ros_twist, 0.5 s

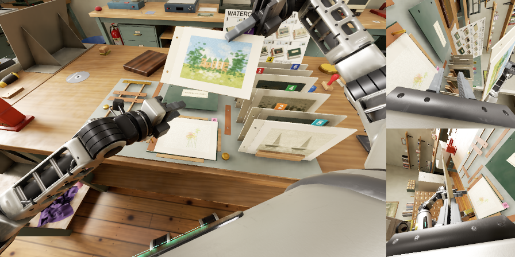R 456 -253 299, -4 93 -37, 44 -31 -84, 3. L 405 -86 146, 48 -80 -35, -14 -46 87, 33. Base. Head -20 52. Camera 111 -26 434, 58 -21 -79, -34 -94 0

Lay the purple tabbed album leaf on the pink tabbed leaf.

right_twist: {linear: {x: 0.028, y: 0.031, z: -0.039}, angular: {x: 0.22, y: 0.33, z: -0.04}}
right_gripper: {position: 0.000}
left_twist: {linear: {x: -0.044, y: 0.042, z: 0.064}, angular: {x: -0.69, y: -0.07, z: -0.09}}
left_gripper: {position: 0.033}
cmd_vel: {linear: {x: 0.000, y: 0.000}, angular: {z: 0.000}}
head: {pan: 0.00, tilt: 0.00}
